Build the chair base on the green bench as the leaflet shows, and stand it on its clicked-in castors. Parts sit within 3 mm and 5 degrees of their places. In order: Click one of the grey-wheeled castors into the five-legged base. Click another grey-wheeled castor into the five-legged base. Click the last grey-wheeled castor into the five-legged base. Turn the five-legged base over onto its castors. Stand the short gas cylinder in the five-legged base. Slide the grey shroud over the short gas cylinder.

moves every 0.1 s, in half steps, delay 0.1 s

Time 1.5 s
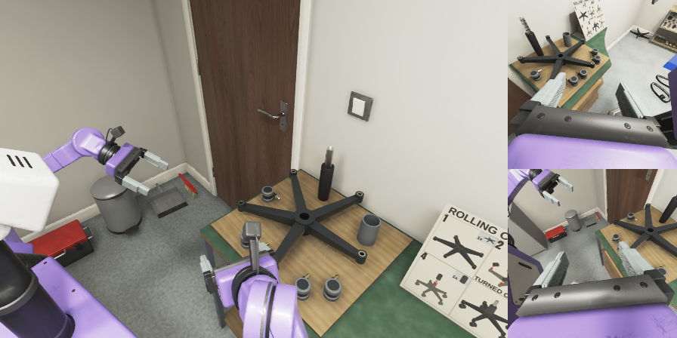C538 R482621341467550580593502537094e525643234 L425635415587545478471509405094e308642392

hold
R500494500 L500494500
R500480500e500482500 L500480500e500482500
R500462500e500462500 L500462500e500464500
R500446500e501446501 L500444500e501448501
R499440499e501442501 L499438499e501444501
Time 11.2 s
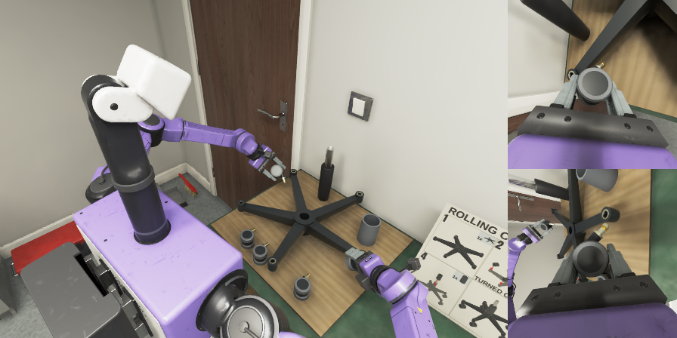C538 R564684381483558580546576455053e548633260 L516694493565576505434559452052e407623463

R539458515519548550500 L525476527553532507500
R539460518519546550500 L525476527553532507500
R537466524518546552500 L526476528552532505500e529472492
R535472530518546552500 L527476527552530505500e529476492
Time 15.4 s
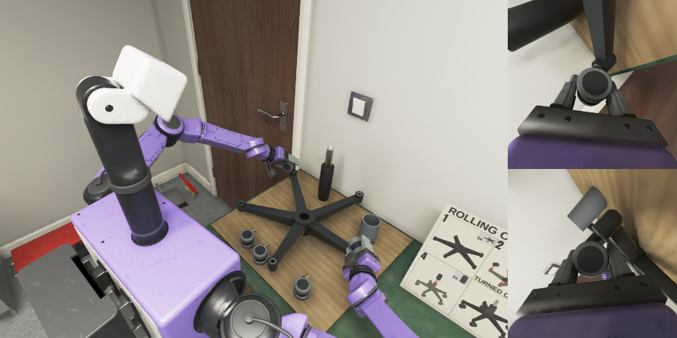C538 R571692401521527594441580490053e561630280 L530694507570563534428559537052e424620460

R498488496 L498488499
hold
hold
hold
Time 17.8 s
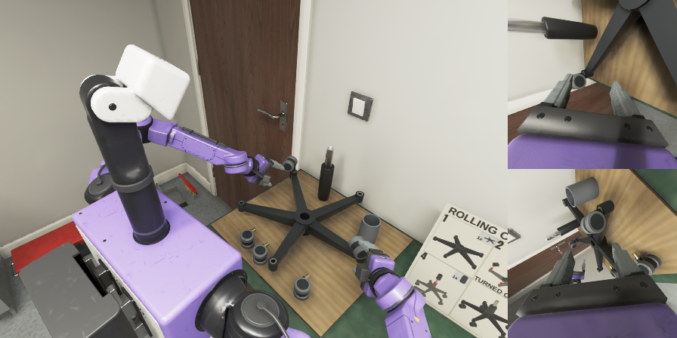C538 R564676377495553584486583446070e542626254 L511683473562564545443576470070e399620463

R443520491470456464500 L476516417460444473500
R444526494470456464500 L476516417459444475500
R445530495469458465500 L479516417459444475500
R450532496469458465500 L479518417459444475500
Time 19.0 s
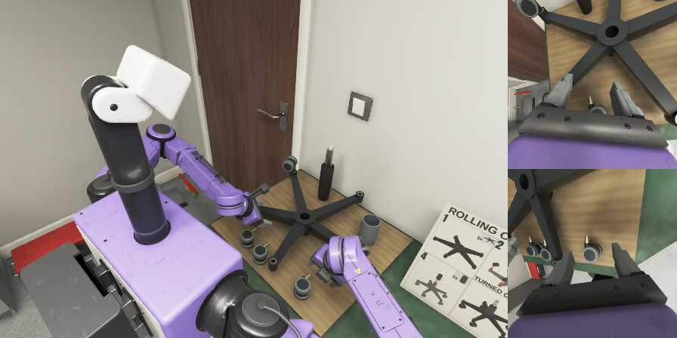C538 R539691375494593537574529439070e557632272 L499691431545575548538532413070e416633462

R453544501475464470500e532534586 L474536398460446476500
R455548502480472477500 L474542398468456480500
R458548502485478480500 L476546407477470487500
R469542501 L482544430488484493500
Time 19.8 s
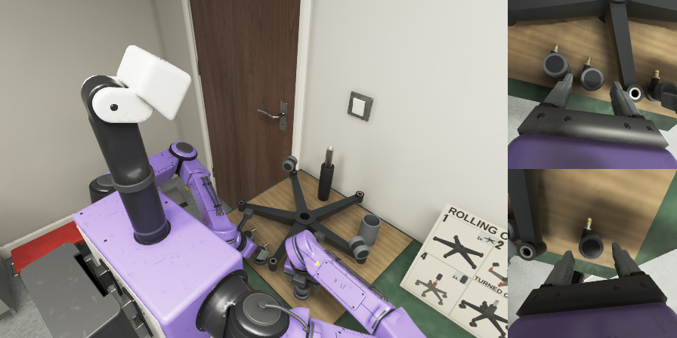C538 R527704375509598519591500459070e564640293 L493704406541581542572500430070e431646455

hold
hold
hold
R502522504 L508522506
R502544507 L514544514500502500500
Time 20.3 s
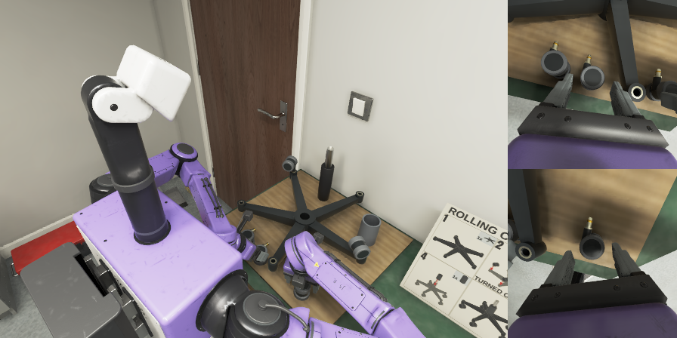C538 R526705375508598519591500459070e564641293 L493705405541581542572500430070e431647455

R503562510 L518562519
R503562510 L518562519
R502552507 L514552514
R502538504 L511536511
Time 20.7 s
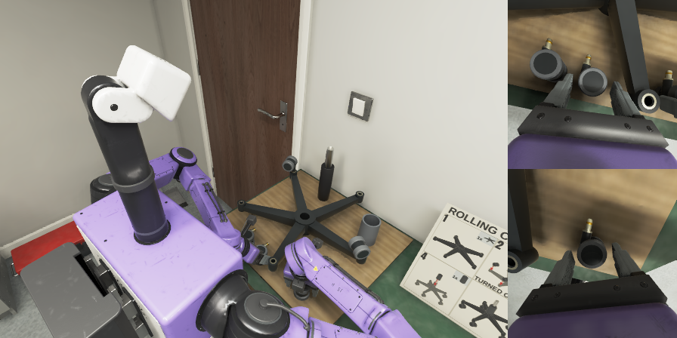C538 R527714377508598519591500459070e564644295 L495713408541581542571500430070e429651455

R502522504 L507522508
R500512503 L503512505
L502506501
R500502500
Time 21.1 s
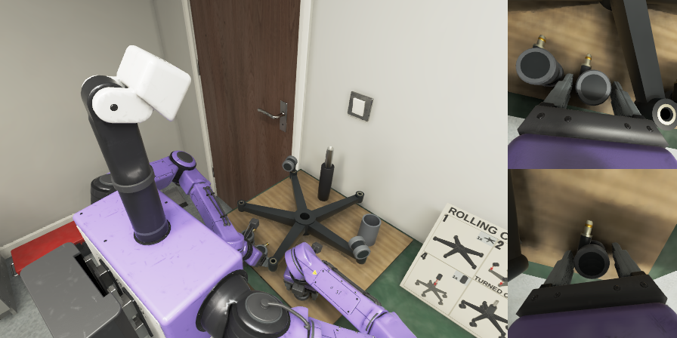C538 R527719377508598519591500459070e564646296 L497718410541581542571500430070e428654454

hold
hold
R500500500500500500460 L500500500500500500460
R500500500500500500460 L500500500500500500460
R500500500500500500460 L500500500500500500460
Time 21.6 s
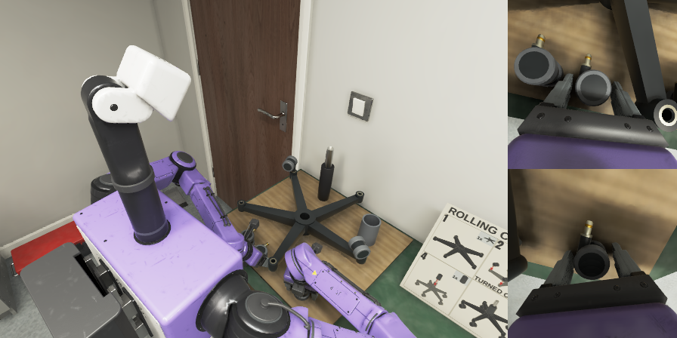C538 R527719377508598519591500459059e564646296 L497718409541581542571500430059e428654454

R500500500500500500490 L500500500500500500490
R500498500500500500490 L500500500500500500490
R500498500500500500490 L500500500500500500490
R500484503 L500490500e496500502
R503460505 L499472502e495490506
R514426518495496496500 L497454500496498499500e493482509
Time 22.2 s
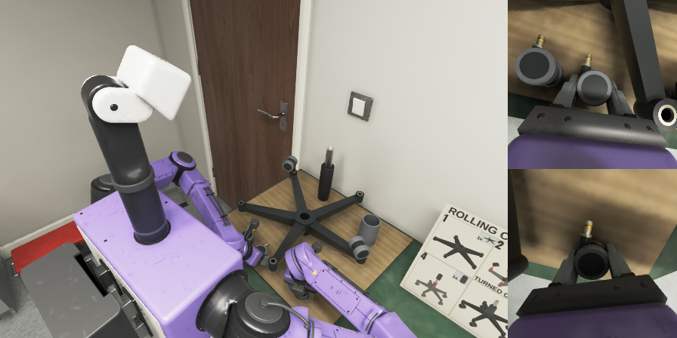C538 R527718378508598519591500459052e564646296 L497718410541581542571500430053e428654454

R526394535490488490500 L496440502488492499500e484480513
R534380550483476479500 L494438501481484498500
R544382557476464469500e514436592 L493440502474476497500
R545398556471454462500 L494448501468472495500
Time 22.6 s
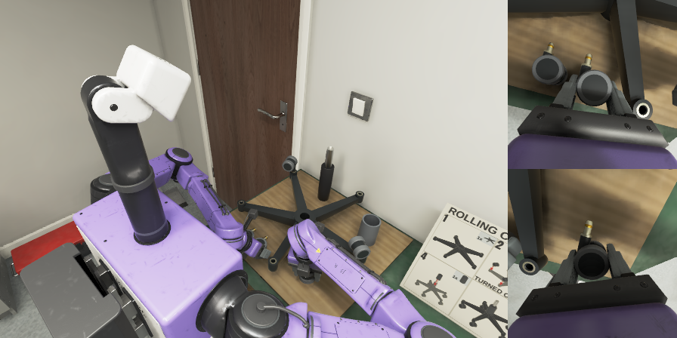C538 R532701383514598515594492467052e566640301 L496708410540583538575495434053e426652456

R543416552468450460500 L494458501464468494500
R543428549467448458500 L494466498461468495500
R541434548466448456500 L494470498461466495500
R543436549466448456500 L494472498461466495500
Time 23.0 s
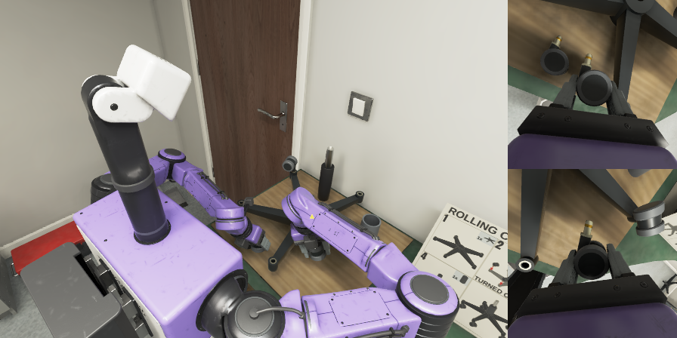C538 R539687392533594504594467499052e566627317 L495701410536589527585480451053e420653457

R543440549468448457500 L495474496461466495500
R545442553468448457500 L497474498461468495500
R543444555468448457500 L497472498461468495500
R544444557468448457500 L497472498461468495500
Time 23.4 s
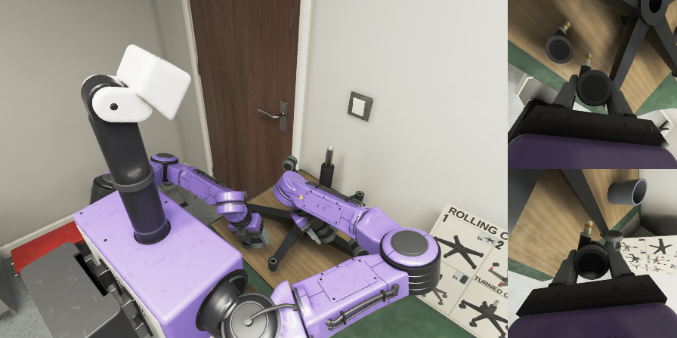C538 R547678400555583500579448534052e562613330 L495697409535593513592469474053e414657457

R545446559468448457500 L497472498461466495500
R546448562468448457500 L498472496461466495500
R546450562467448458500 L499470494461466495500
R545454566468448460500e466468530 L499470494461466495500
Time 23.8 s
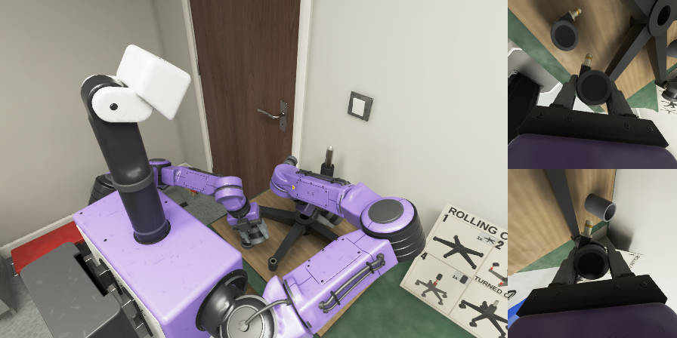C538 R554669410573568505550442565052e555603339 L494692409536593498593464500053e408661456

R544458567468448460500e473476525 L502470494461466495500
R544462570469448458500 L503472492461466495500
R545466572468448457500 L507472491459468493500
R545474572468448457500 L510474487459468493500
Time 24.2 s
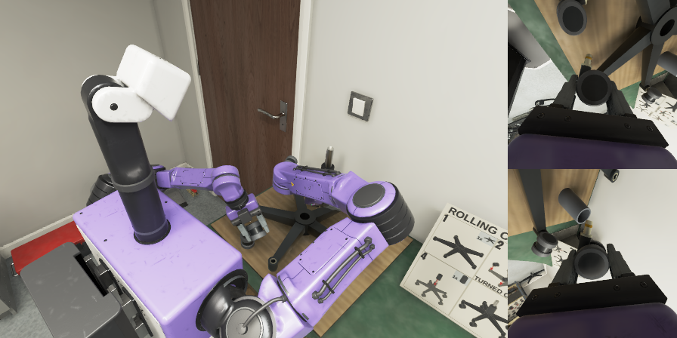C538 R562662422584551517514449585052e549597344 L494687408541590485589464527053e403666453

R544480573468448457500 L515474484459468493500
R543486575468446460500 L519478482461466495500
R543494575468446460500 L523484480461466495500
R543502575468446460500 L525488479461466495500e490524480
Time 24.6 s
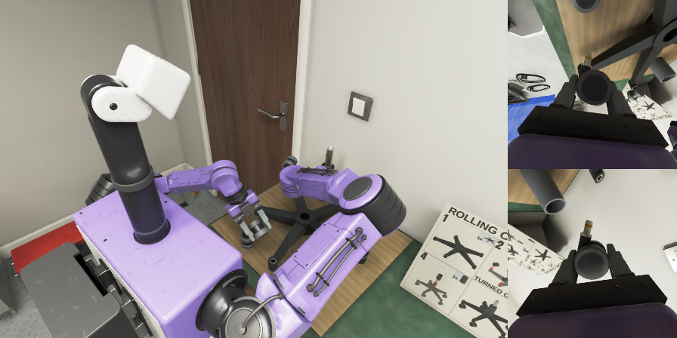C538 R570658434587535535476468592052e546596347 L497683405548584473581471551053e400671449

R540512575467448458500 L523492477461466495500e485512490
R537520573467448458500 L525494479461466495500e482502496
R535526571467448458500 L525496479459468493500e483516486
R535534568468446460500 L526496477459468493500e485530473
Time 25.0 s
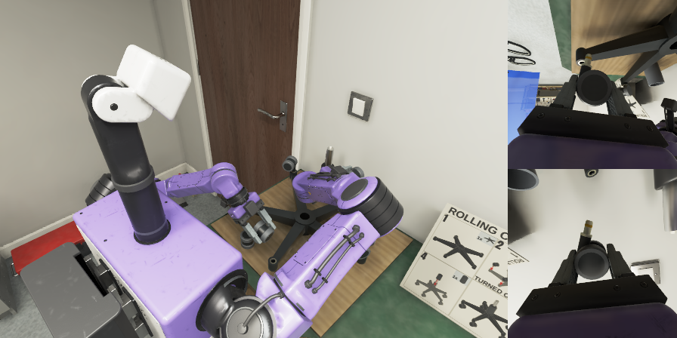C538 R577660447581523554445495583052e546599349 L501682401556575465568483572053e399675447

R535540566468446460500 L526498477459468493500
R535554568467446461500 L527502475464468494500
R539570574467448461500 L529506477468472495500
R539584574470454466500e507588526 L525512479475478496500
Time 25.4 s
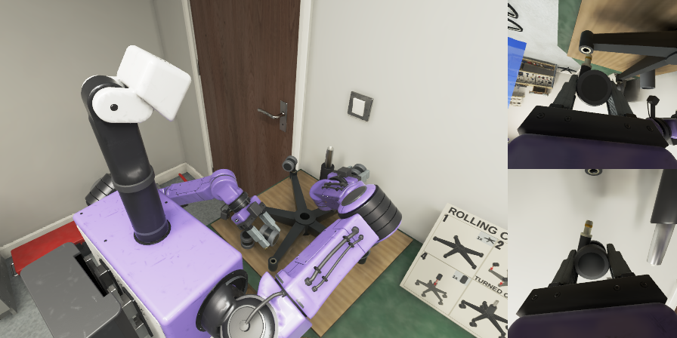C538 R583666459566517573425525562052e548605351 L506682398565565460553499585053e397680441

R538590565477464474500 L522516482480484497500
R531582548485476483500 L517516485487490497500
R520566529 L513516487493494499500
R510546513 L506512492
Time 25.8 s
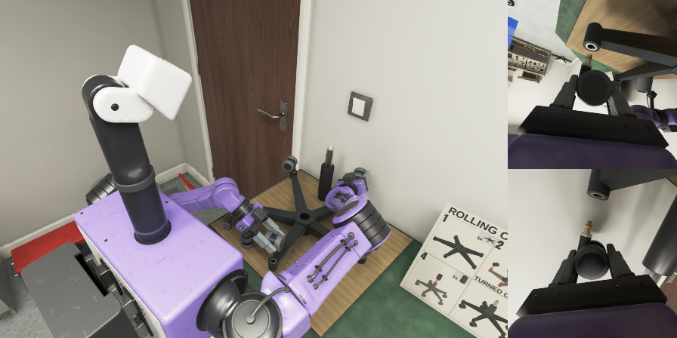C538 R590680470553518583420544541052e548620356 L509684395570559460545508589053e396686435

R503528505 L504510495
hold
R500506500
hold
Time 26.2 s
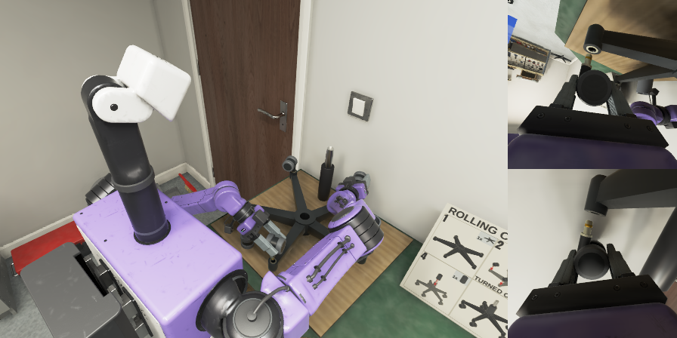C538 R591684471552518583420544540052e547626358 L510686394570559460544508589053e397687434

hold
hold
R497506500502500501500 L499504502500498497500
R496512502503500502500 L500508503
R496518505 L500514503
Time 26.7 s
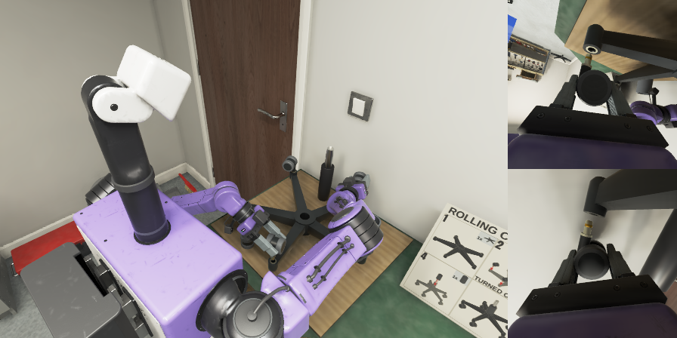C538 R590685471552518583420544541052e547626358 L510686394571558460544508590053e397687434

R498520503 L502518501
R499522502 L502520501
R498520499 L500522500
R498520499 L500518500
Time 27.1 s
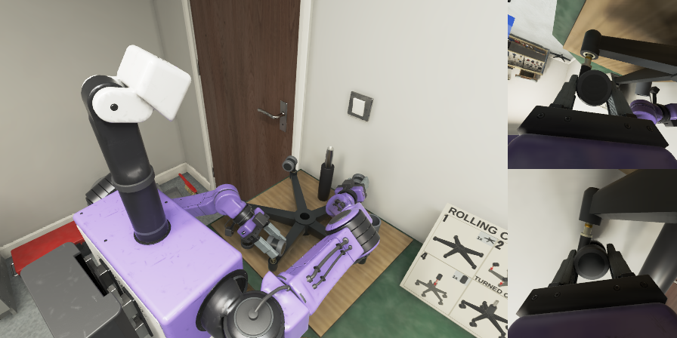C538 R590688472552518584419543541052e546629359 L511689394571558460543508590053e395688432

R500514497 L498514499
hold
hold
L500500500
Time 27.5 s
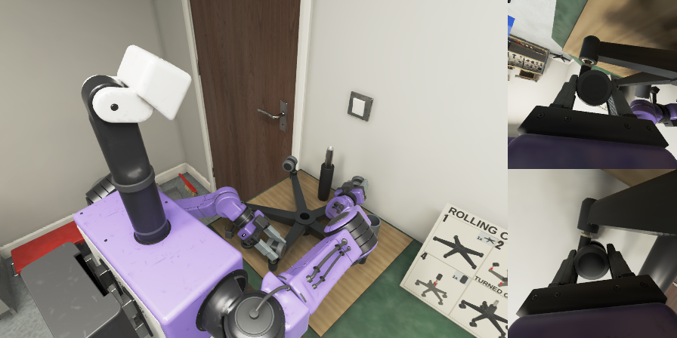C538 R590691471552518584419542541052e546632359 L510692394571558460543508590053e394688431

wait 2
R498512499 L500510500
R498522499 L498522499
R498530499 L498528499
R498530499 L498528499
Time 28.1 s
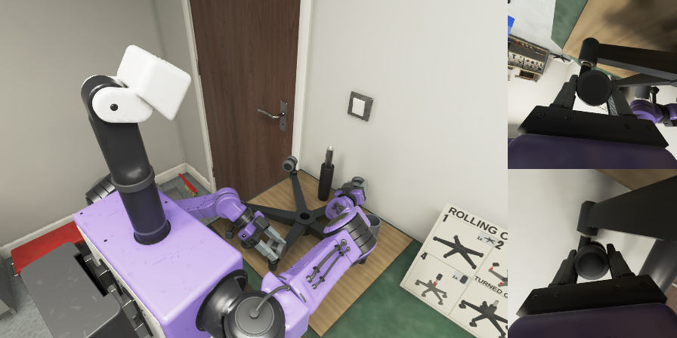C538 R590692471552518584420543541052e545633359 L511693394571558460543508590053e393688431

R497538500 L500532500
R498542503 L500534503
R493538505499500502490
R492536507498500503490
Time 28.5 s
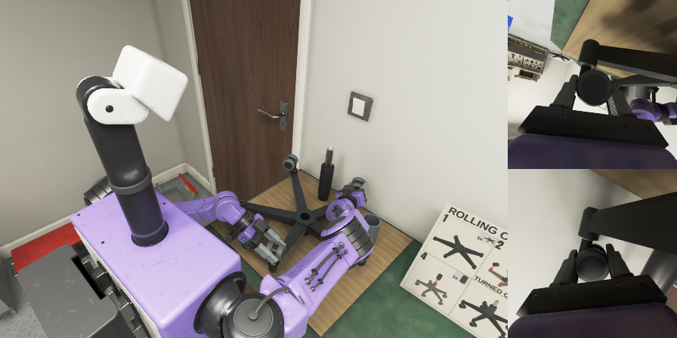C538 R591692470553516583420543542050e545635360 L511694393572557461543507590053e393689430

R490524510498498503490 L499514507
R491512511498498503490 L499502507
R490502510 L499492507
R491490508 L499486504
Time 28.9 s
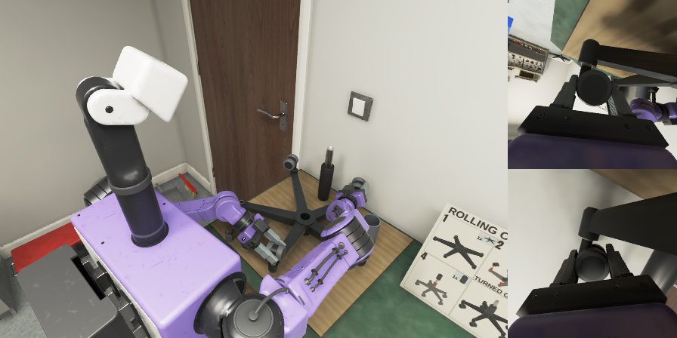C538 R591693470553517583420543542050e545634360 L510694394572557461543507590053e393689430

R492488504 L499486502
R494486501 L500488500502500501500
hold
hold
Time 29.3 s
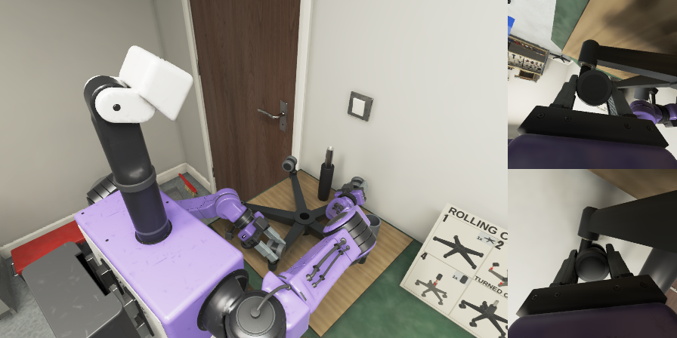C538 R590693472552519584420545539050e545632360 L510693394571559460543509590053e393689431

hold
R498490496
hold
hold
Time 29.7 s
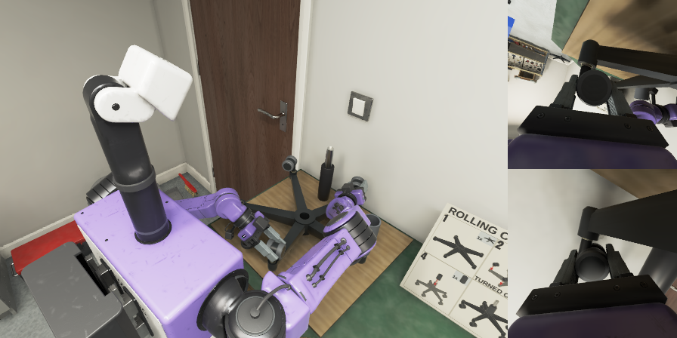C538 R590692472551519584420545539050e545632360 L510693394571559461543509590053e394688431

R494488498505502504500
hold
L499492502501500498517
R496490499
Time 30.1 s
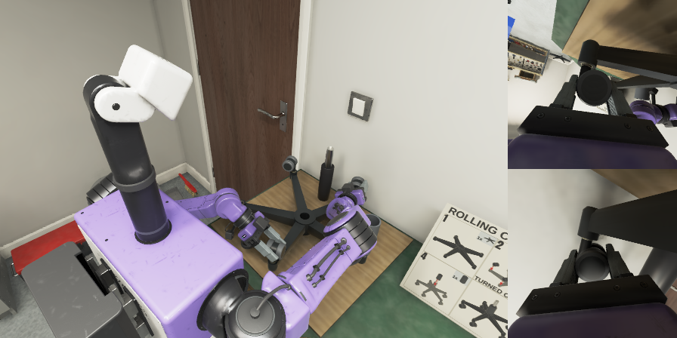C538 R591692471552519584420545539050e545632360 L510693394571559460543509590053e394688431

L494494501500500500500
R500500500 L494496501
L488490506
R497502500 L474480513
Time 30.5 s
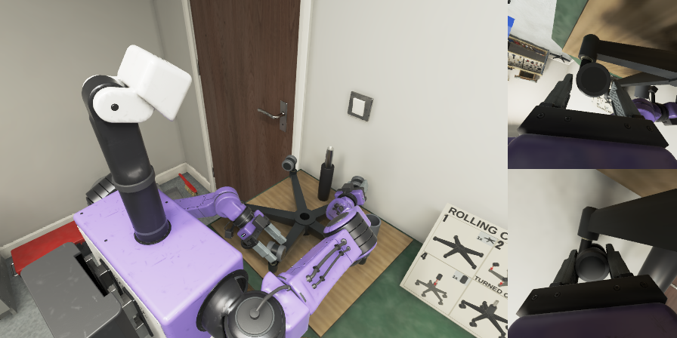C538 R590692471551518584420544540050e545632359 L510692395571558461543508590070e393688432

R498502499 L458470521506504502500
L445464528521514506500
L442466531537524511500
L451476527549532516500
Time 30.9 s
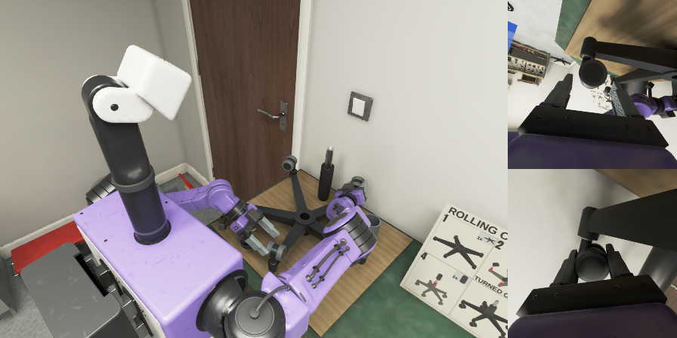C538 R590692471551518584419544540050e545632359 L503687398568562462546503589070e390684435

L459488523555538521500
L464496523558538520500
L467502525559540521500
L468510528559538521500
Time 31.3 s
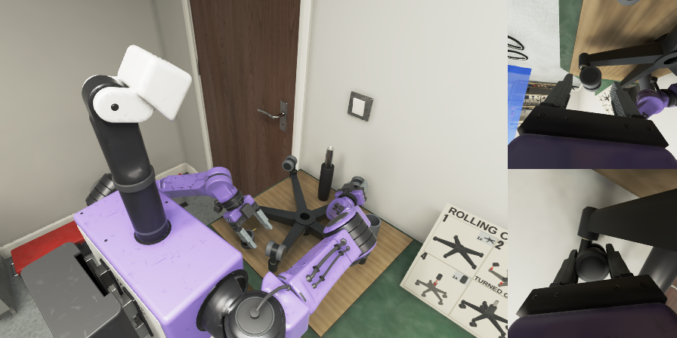C538 R590692471551518584419544540050e545632359 L496685402554579471564483575070e394673447

L469514529558538520500
L471518528558538520500
L472518529558538520500
L473520527558538520500
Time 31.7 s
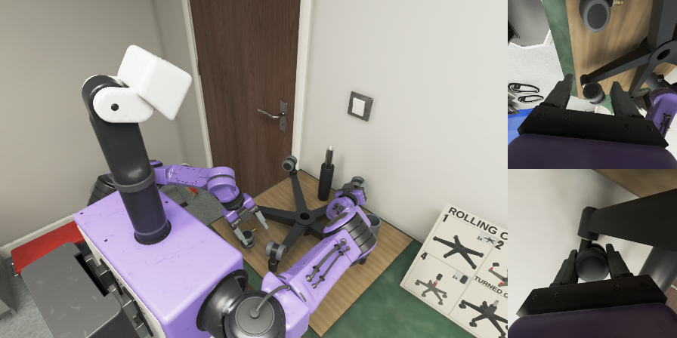C538 R590692471551518584419544540050e545632360 L492687407540591490581470550070e400662455

L475520529558538520500
L478522528558538520500
L479522527559538521500
L480522525559538521500
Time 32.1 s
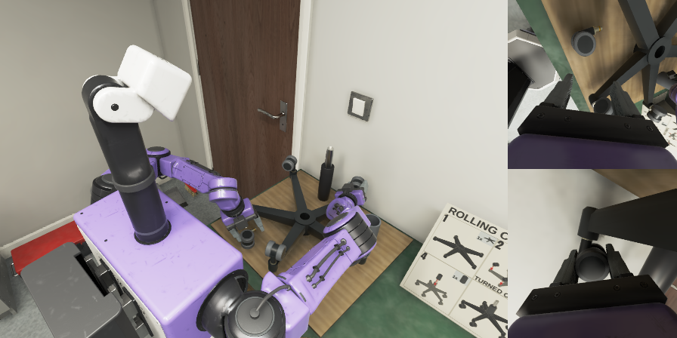C538 R590692471551518584419544540050e545632359 L488691412530594514593468520070e408652460

L481522524558538520500
L483520525558538520500
L484520523558538520500
L485522522558538520500
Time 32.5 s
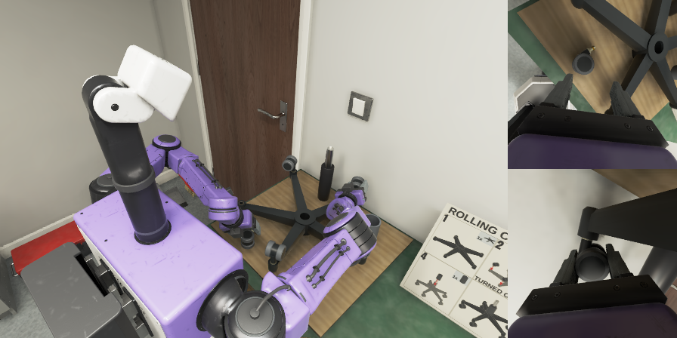C538 R590692471551518584419544540050e545632359 L485695416525588539597477489070e418641461

L487526520556536519500
L489530517549532516500
L492532514539524513500
L493534509522514507500
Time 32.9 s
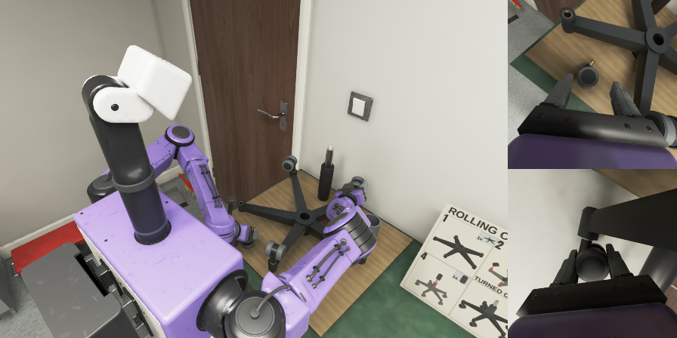C538 R590692471551518584419544540050e545632359 L483699420527575560593494464070e430632458

L493530505
L496522502
hold
L498506499
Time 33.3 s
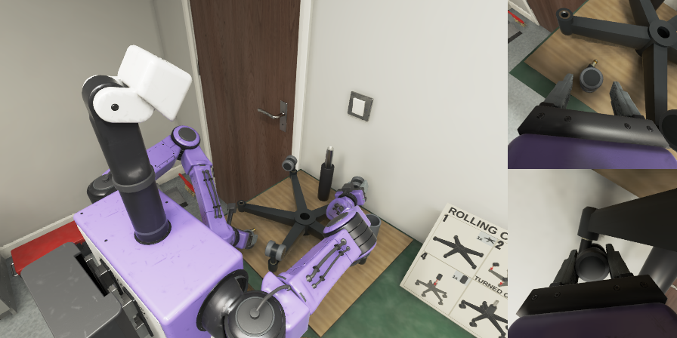C538 R590692471551518584419544540050e545632360 L483704421528572564592499460070e435631456

hold
hold
hold
L503520510502502501500
L507542521500502503500
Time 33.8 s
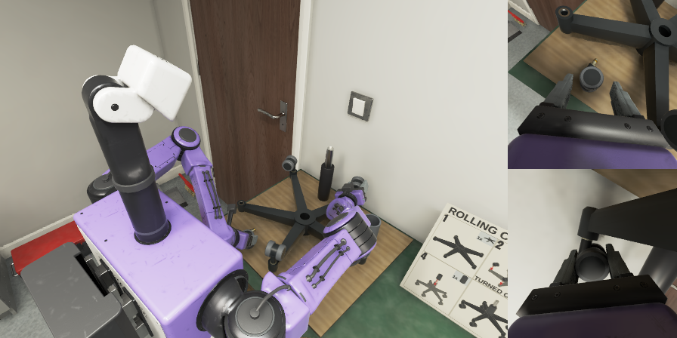C538 R590692471551518584419544540050e545632359 L483705421528572564592499460070e435632456

L510558529
L512560530
L509550525
L505536517
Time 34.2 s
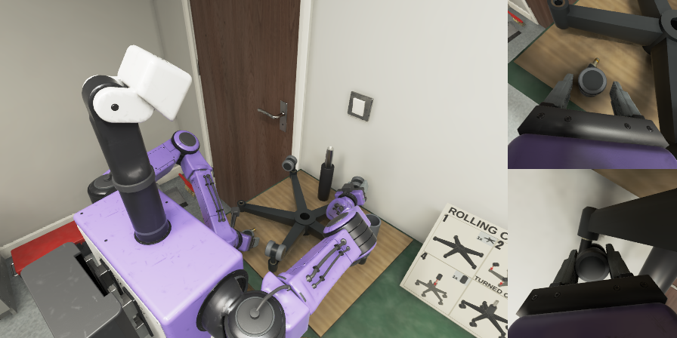C538 R590692471551518584419544540050e545632359 L484713425528572564591501460070e433637456

L503520510
L501512506
hold
hold
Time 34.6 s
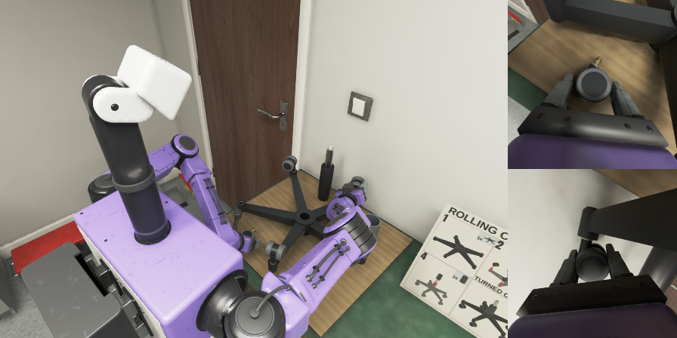C538 R590692471551518584419544540050e545632359 L485718427528572563591501459070e432640457

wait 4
L498498499
hold
hold
L498500499500500500460
L498500499500500500460
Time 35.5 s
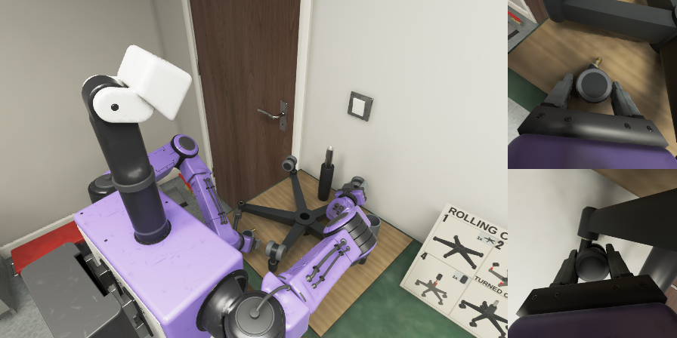C538 R590692471551518584419544540050e545632359 L485718427528572563591500459070e432640457

L498500499500500500460
L498500499500500500490
L498498499500500500490
L498498499500500500490
L497484500
L498458503
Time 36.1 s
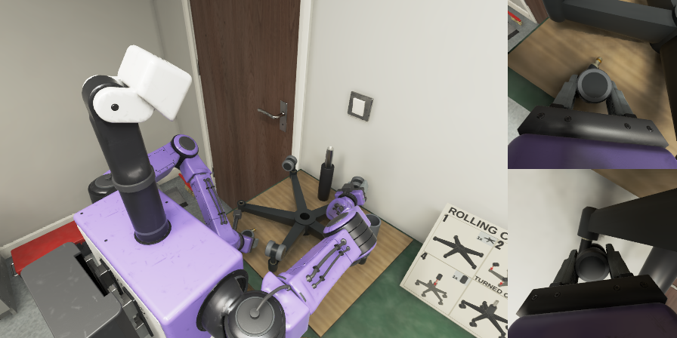C538 R590692471551518584419544540050e545632359 L485718427528572563591501459053e432640457

L494432511504508508500
L490414520509522525500
L486414527512536540500
L485426526513544551500e473424509
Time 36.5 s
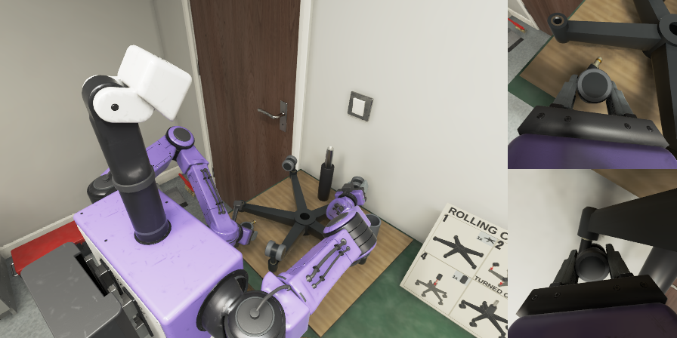C538 R590692471551518584419544540050e545632359 L484707429527573563588508453053e429633458

Re502506497 L485440526515548555500e478430503
L486450524515548558500e486436499
L486454527517548556500
L485456529515548555500
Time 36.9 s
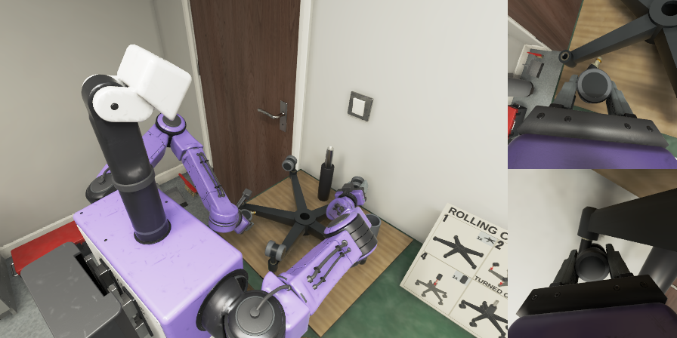C538 R590692471551518584419544540050e546633359 L482697434521575563565538434053e425621460

L484458530515548555500
L484458530514548557500
L485458532515548558500
L484458533517548556500
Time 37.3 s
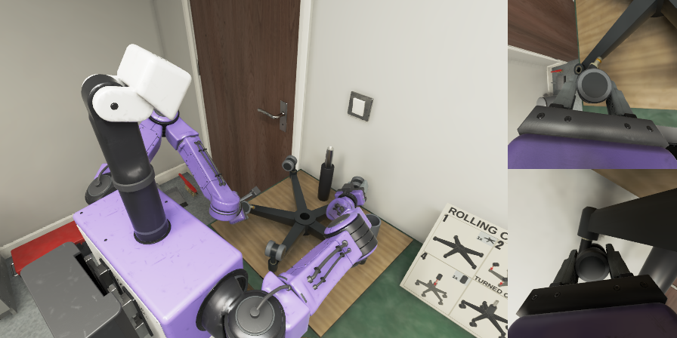C538 R590692471551518584419544540050e546633359 L479690439514575565528560425053e422610458

L483458535517548556500
L482460536515548555500
L483462538515546555500
L483464538515546555500
